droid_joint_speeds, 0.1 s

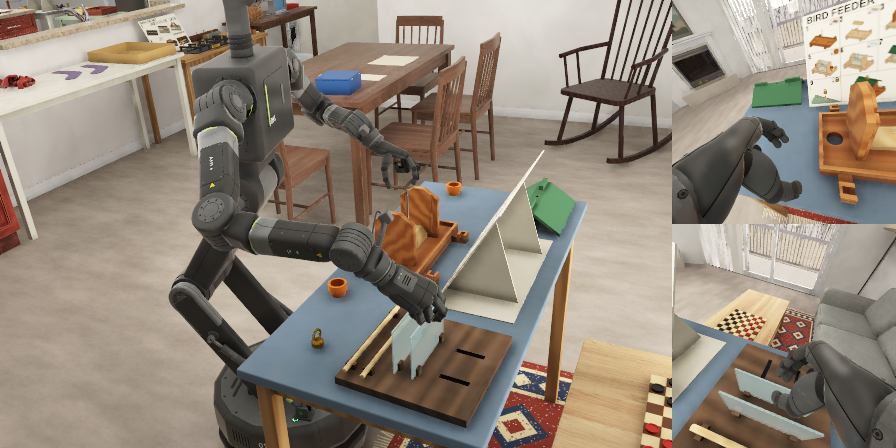R joints 25 57 -14 68 77 -52 8, 526 -513 135, 12 40 -91, 95 -30 0, 20, tips 15 29 125, 24 64 125, 7 64 125, -10 40 66, -21 39 59. L joints 5 53 -37 133 8 -64 82, 371 187 113, 18 -33 -93, -96 -25 -10, 60, tips 15 -9 124, 24 -84 125, 7 -84 125, -9 -40 66, -21 -40 59. Torso joints 363. Base. Camera 655 -1562 860, -25 86 -44, 97 24 -8

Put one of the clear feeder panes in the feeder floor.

[-0.03, -0.07, -0.01, -0.06, -0.02, 0.07, -0.05, 0.90, 0.000, 0.010, 0.000, 0.000, -0.011, 0.000, 0.000, -0.012, 0.000, 0.000, 0.000, 0.000, 0.000, 0.000, 0.000, 0.00, 0.00, 0.00, 0.00, 0.00, 0.00, 0.00, 0.37, 0.000, 0.000, 0.000, 0.000, 0.000, 0.000, 0.000, 0.000, 0.000, 0.000, 0.000, 0.000, 0.000, 0.000, 0.000, 0.000, 0.000, 0.000, 0.00]
